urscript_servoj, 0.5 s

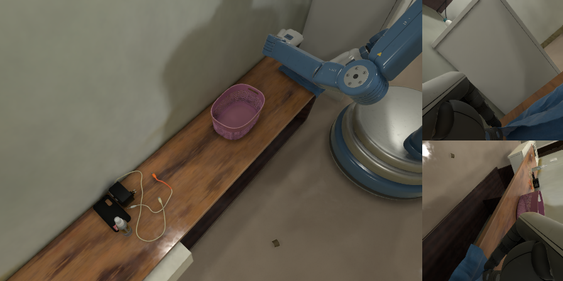R joints 22 -3 -94 92 -2 -58 -17, 297 366 68, 56 4 -83, -27 95 -13, 0, tips 18 54 177, 24 71 178, 9 64 88, -15 62 79, -31 59 72. L joints -15 44 -1 89 108 -58 -98, 511 413 75, 24 -31 -92, -35 86 -38, 0, tips 20 -56 177, 25 -74 179, 9 -64 89, -14 -61 80, -31 -60 72. Torso joints 257. Camera -334 1273 1038, 49 -24 -84, -45 -89 -1
servoj([0.3791, -0.0588, -1.6405, 1.6119, -0.0389, -1.0143, -0.2979]) # right
rq_move(255) # right
set_thumb([0.018, 0.054, 0.177]) # right
set_index([0.024, 0.071, 0.178]) # right
set_middle([0.009, 0.064, 0.088]) # right
set_ring([-0.015, 0.062, 0.079]) # right
set_little([-0.031, 0.059, 0.072]) # right
servoj([-0.2543, 0.7694, -0.0213, 1.5526, 1.8851, -1.0140, -1.7034]) # left
rq_move(255) # left
set_thumb([0.020, -0.056, 0.177]) # left
set_index([0.025, -0.074, 0.179]) # left
set_middle([0.009, -0.064, 0.089]) # left
set_ring([-0.014, -0.061, 0.080]) # left
set_little([-0.031, -0.060, 0.072]) # left
set_torso([0.257])

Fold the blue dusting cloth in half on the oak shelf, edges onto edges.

servoj([0.4205, -0.0901, -1.6957, 1.5551, -0.0219, -0.9902, -0.2278]) # right
set_thumb([0.022, 0.067, 0.173]) # right
set_index([0.026, 0.058, 0.173]) # right
set_middle([0.009, 0.064, 0.089]) # right
set_ring([-0.014, 0.061, 0.079]) # right
set_little([-0.031, 0.059, 0.071]) # right
servoj([-0.2354, 0.7284, 0.0071, 1.4511, 1.9555, -1.0863, -1.8171]) # left
set_thumb([0.024, -0.082, 0.167]) # left
set_index([0.028, -0.046, 0.167]) # left
set_ring([-0.014, -0.061, 0.079]) # left
